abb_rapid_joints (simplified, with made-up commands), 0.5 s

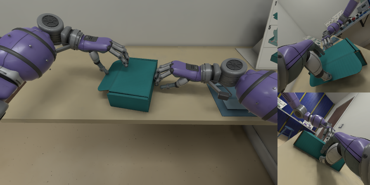R joints 84 48 -54 86 137 -49 -79, 566 -82 800, 14 64 -75, 16 74 66, 11, tips 16 35 123, 21 60 124, 4 63 124, -12 65 121. L joints 100 30 -47 61 117 -81 -72, 611 84 846, -1 -46 -89, 4 89 -46, 70, tips 15 -4 124, 21 -89 126, 4 -89 125, -13 -90 122. Torso joints 262. Base. Head 0 47. Camera 207 0 1143, 68 0 -73, 0 -100 0
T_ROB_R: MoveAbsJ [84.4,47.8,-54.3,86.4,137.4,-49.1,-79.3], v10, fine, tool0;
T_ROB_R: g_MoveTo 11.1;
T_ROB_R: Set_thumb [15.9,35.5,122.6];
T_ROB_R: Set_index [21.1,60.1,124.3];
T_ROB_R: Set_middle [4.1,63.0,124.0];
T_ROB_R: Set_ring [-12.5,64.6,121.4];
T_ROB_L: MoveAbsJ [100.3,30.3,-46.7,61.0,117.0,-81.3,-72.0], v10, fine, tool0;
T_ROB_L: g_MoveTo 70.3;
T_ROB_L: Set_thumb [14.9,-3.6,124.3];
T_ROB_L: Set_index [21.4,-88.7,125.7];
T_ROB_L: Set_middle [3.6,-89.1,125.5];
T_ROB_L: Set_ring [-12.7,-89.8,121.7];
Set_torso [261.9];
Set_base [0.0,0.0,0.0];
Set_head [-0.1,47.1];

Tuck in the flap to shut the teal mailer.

T_ROB_R: MoveAbsJ [84.6,47.1,-54.7,86.2,136.7,-48.6,-79.0], v10, fine, tool0;
T_ROB_R: g_MoveTo 20.4;
T_ROB_R: Set_thumb [15.5,29.5,124.4];
T_ROB_R: Set_index [21.0,63.9,125.7];
T_ROB_R: Set_middle [4.1,64.5,125.2];
T_ROB_R: Set_ring [-12.5,65.3,121.4];
T_ROB_L: MoveAbsJ [99.2,29.9,-46.2,60.5,117.6,-80.9,-73.1], v20, fine, tool0;
T_ROB_L: g_MoveTo 72.6;
T_ROB_L: Set_thumb [14.1,-1.6,124.2];
T_ROB_L: Set_index [21.3,-88.4,125.7];
T_ROB_L: Set_middle [3.6,-88.4,125.5];
T_ROB_L: Set_ring [-12.6,-89.4,121.7];
Set_base [-0.1,0.0,0.0];
